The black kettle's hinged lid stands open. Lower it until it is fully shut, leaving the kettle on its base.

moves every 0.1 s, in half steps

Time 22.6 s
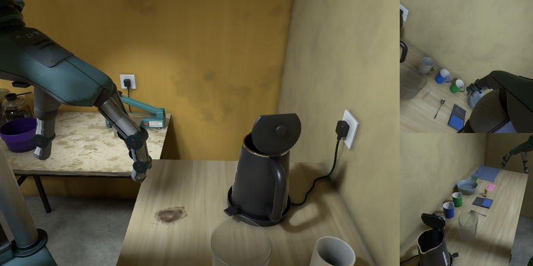C532 R465548315500600501598500479096t515488623i521606624m504606625e371555331

hold
Rm500498500
Ri498500500m500481499
Ri496500500m500456485
Ri495500500m501446462
Rm502460457
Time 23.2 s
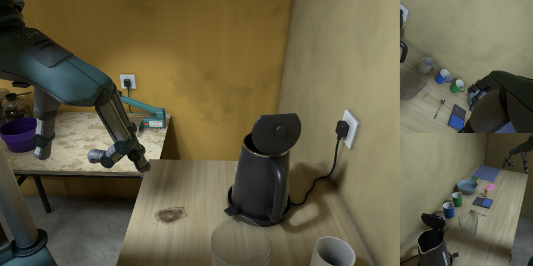C532 R465548315500600501598500479076t515488623i517605624m505552599e371555331

Ri498500500m502483470
hold
Rm500499494
Rt500501500i500499500m500500495
R506500507500498496500t500512501i500489501
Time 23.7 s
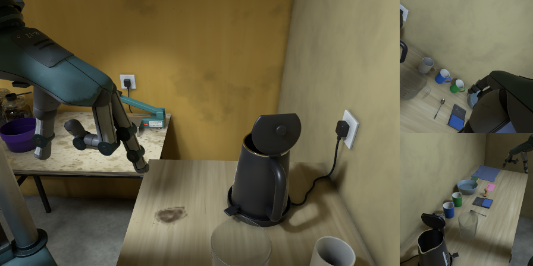C532 R465548315501600501598500479070t515489623i516604624m506544575e371555331

R518502520499494487500t500513501i500487501
R530506533498490478500t500507502i500493502
R537508542496488471500t500519501i500482501m500500497
R545512550497486469500t500507500i500492500m500500499
R550514554500486468500t501518499i501482499m500500498
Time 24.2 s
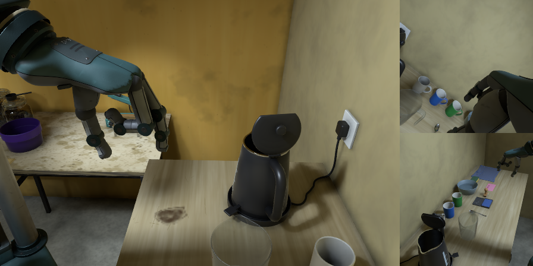C532 R476550326523597499597477489039t515509625i516583626m506544573e362555332

R554518555500486466500t500494499i500507499m500500502
R559520559500486466500
R563524563502486467500
R570528568505486472500
R572530569505486476500
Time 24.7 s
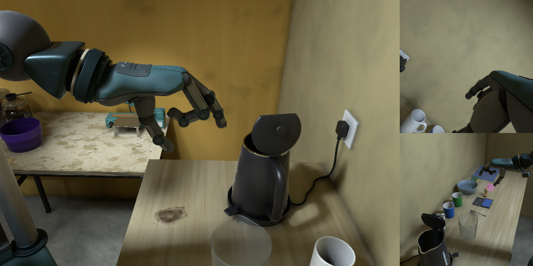C532 R494556342549587506587451500048t515504625i516589625m506544574e359556331

R572532569505488482500
R572534569505488487500
R572536569504488491500
R570536568505490493500
R569536570505490491500
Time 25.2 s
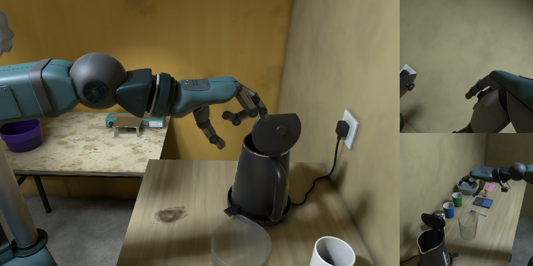C532 R514565360556582515582443507048t515503625i516589625m506544574e374555332

R567536571505490491500
R565538570505490491500
R560536566505492493500
R555536564504492495500
R543530555504492495500
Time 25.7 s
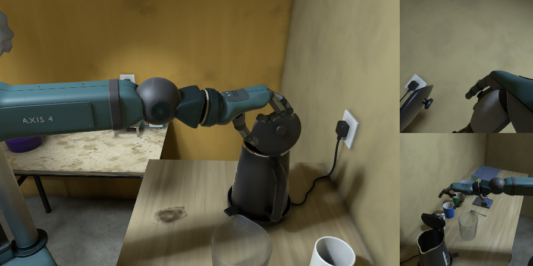C532 R531575378559578522577438512048t515503625i516589625m506544574e391558337

R528522543
R514512525
R505504510
R501500503500500500500
hold
Ri500499500
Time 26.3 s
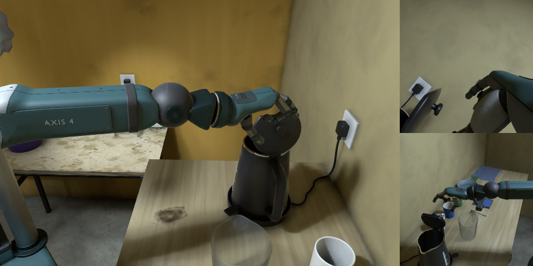C532 R534577383559577524577437512048t515503625i516589625m506544574e397559339

R506508513500498500500t500511500i500488500
R514520536501496498500
R519526544501494498500t500510500i500488500
R516526541500494500500t500509500i500488500
R512522530t500509500i500488500
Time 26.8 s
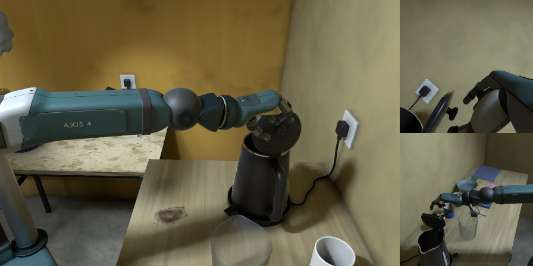C532 R537582391558577526576437515028t515516625i516574626m506544574e402562342

R507514520500498500500t500509500i500489500
R503506510t500511500i500494500
Rt500502499i500497499
R499500502t500506498i500493498m500500498
Rt500502500i500498500m500500499
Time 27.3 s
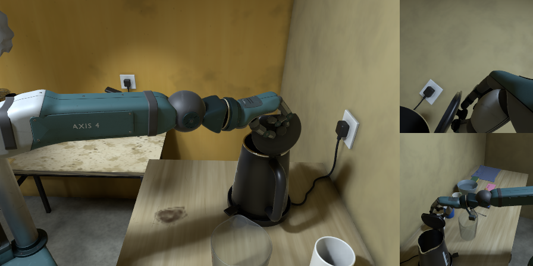C532 R538584394558577527576437516012t515527624i516563625m506544574e404563343

R500500500500500500500t500505499i500495499m500500499
Rt500505499i501495499m500500497
R499500504496498500500t500502499i500498499
R498498510489496500500i500498499m500500497
R496498520483492500500t500501500m500500497
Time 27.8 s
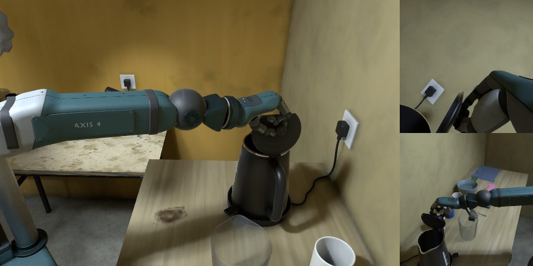C532 R538584395558578525576438520006t515531623i516559624m506544570e404563343

R495500528478488502500i500499500
R497502531473488503500
R498504532471486504500
R498508533471484504500
R496510533471484504500t500501500
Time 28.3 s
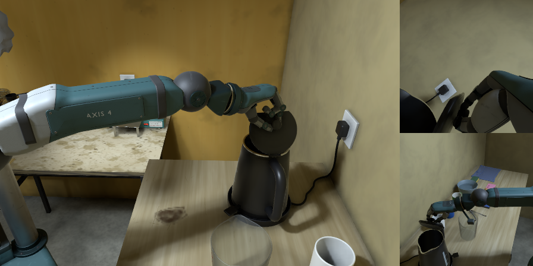C532 R537585403553584512573448544006t515531623i516559624m506544568e409566347

R496514533471484504500
R497516531473484504500i500499500
R497518529473484504500
R498520527472482506500
R498524527472482506500
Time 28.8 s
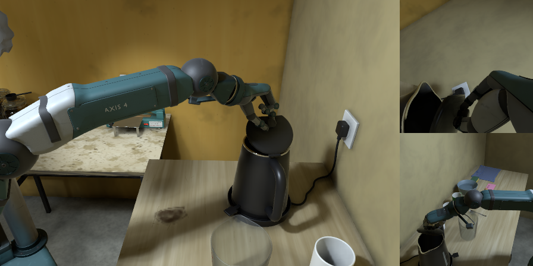C532 R536590410549587496566466567005t515531624i516559625m506544568e416571353

R499526525474482507500t501500500i500501500m500500501
R499524519474484507500m500500502
R500524517478484507500
R499520513483488504500i500499500m500500502
R501516509486490503500t500502500i500497500m500500501
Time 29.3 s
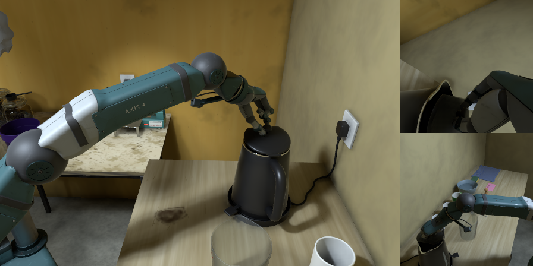C532 R536596415546587483556487582007t515530624i516560625m507544570e423579359

R500514506490492505500m500500499
R500514504492496503500
R500514504497498501500i500499499
R500520504t501501500
R503526503500500500500t502500500m500500501
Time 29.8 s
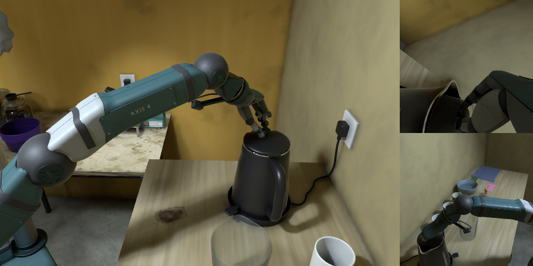C532 R535599415545587480552493585007t513531624i516561625m507544569e425582360

R506528507i500498500
R506528507i500497500m500500502
Rt504501500i501496499m500500501
Rt505501501m500500499
Rt505500501i500499499
Rt505500501m500500499
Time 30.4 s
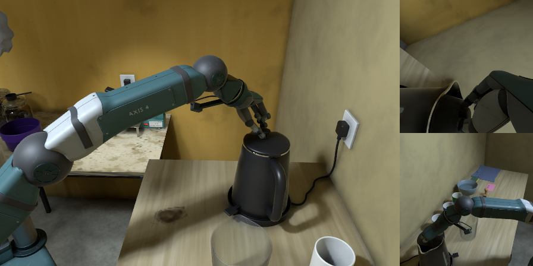C532 R535600415545587480551493586005t510532623i516560625m507544570e425581360

R509518505t502500500m500500501
R509508504t500499500i500500501
R507502503t500496500i500502500
R503494503t500494500i500505500
R501488503t502483502i500518500m500500501
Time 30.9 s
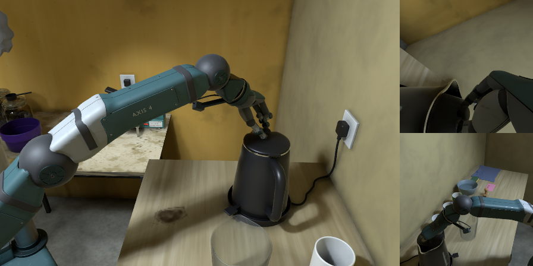C532 R536599415544587479552494585012t510527622i516564625m507544571e426583360

R497478501t504470501i500531499m500500502
R489460496505502498500t504465500i500536499
R479444492508506497500t503474499m500500502
R467428485516508493500i500513499
R454422480521510491500t501495499i500504499
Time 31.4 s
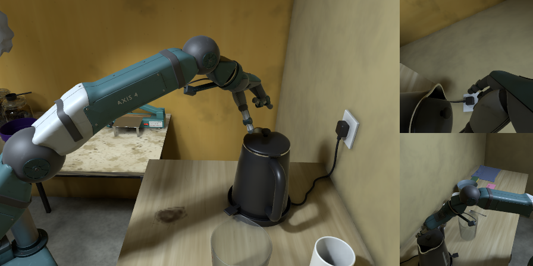C532 R531585413547587485555484582071t515489623i516605624m507544574e421578358

R442424473523512490500
R438432472523512490500
R446448475520508493500
R460466482513506494500
R478484491507502498500
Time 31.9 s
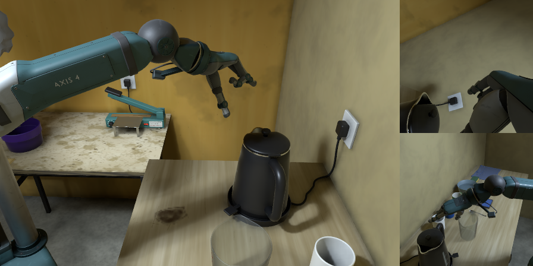C532 R517571408553585496560466573071t515488623i516603625m507544574e401562347

R493494497
hold
R500500500500500500500
hold
R500500500
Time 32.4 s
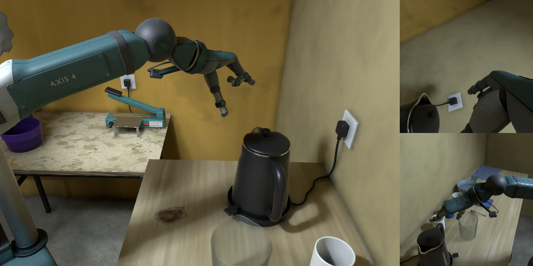C532 R516571407552585496560466573071t515488623i516603625m507544574e399561347

hold
hold
hold
hold
hold
